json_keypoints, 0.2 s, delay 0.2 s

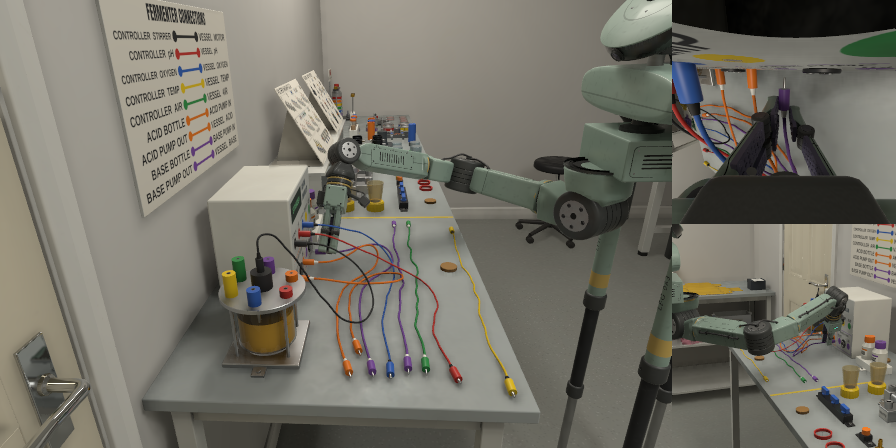R 812 -46 57, 15 53 -83, 2 -85 -53, 13. Base. Camera 692 969 528, 9 -92 -37, -100 -8 -4
{"arm": {"points": [794.2, -109.9, 157.4, 811.6, -32.4, 66.0, 812.1, -60.1, 48.5]}, "base": [0.0, 0.0, 0.000]}

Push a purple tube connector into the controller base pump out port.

{"arm": {"points": [805.5, -109.7, 157.4, 823.2, -37.7, 62.4, 823.5, -54.7, 51.8]}}
